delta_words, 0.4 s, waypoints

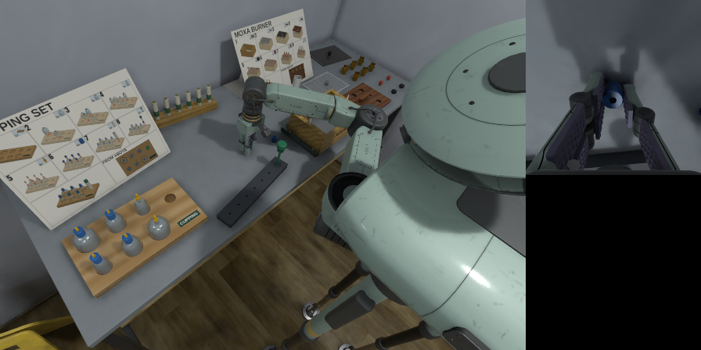R 34 766 722, 0 100 0, 70 0 72, 19. Base. Camera 1610, 9 79 61, 99 -11 0

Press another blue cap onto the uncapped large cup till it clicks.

R left 8 up 35 near 12 close 2 B500500500
